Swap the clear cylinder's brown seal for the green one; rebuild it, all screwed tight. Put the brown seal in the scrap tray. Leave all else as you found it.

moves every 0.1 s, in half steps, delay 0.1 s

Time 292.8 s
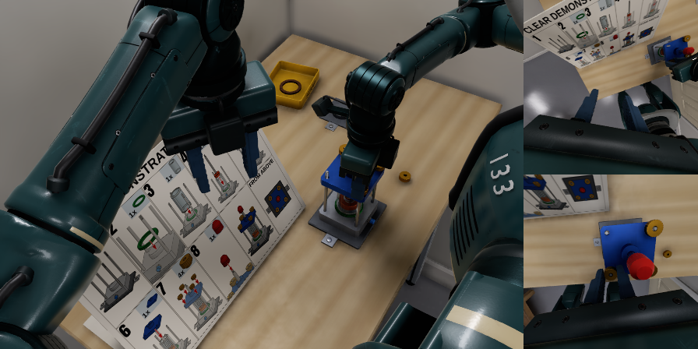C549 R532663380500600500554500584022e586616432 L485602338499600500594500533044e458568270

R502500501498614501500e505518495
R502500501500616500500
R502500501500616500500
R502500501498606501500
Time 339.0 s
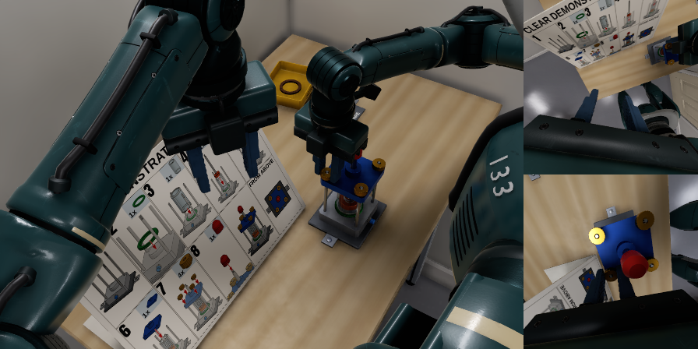C549 R519664389500600500578500438022e582623428 L485602338499600500594500533044e458568270

hold
hold
R500484500500474500500
R499458498500430500500e491460515
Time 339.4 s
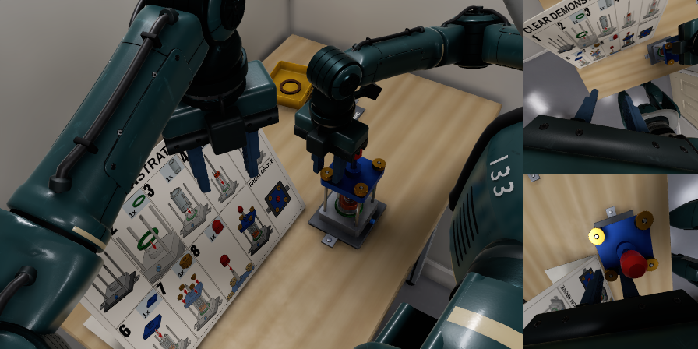C549 R519663389500600500579500439029e582622428 L485602338499600500594500533044e458568270

R500456500500426500500e491444519
R500478500500462500500e495462512
R502496499500490500500e501490504
hold
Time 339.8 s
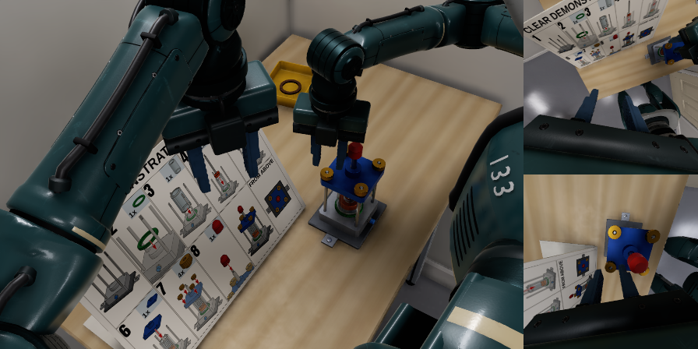C549 R519657389500600500597500475029e580614431 L485602338499600500594500533044e458568270

R500500500
R495500505500476500485
R490500515500430500500
R499500527500400500500
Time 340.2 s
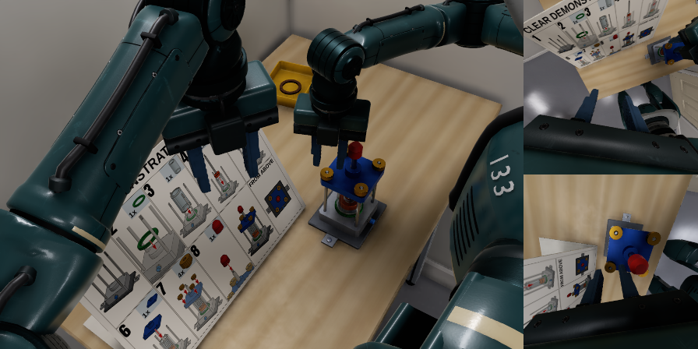C549 R519657390500600500598500482024e580614431 L485602338499600500594500533044e458568270

R521500534500392500500
R532500529502406499500
R526500512502432499500
R515506500500458500500
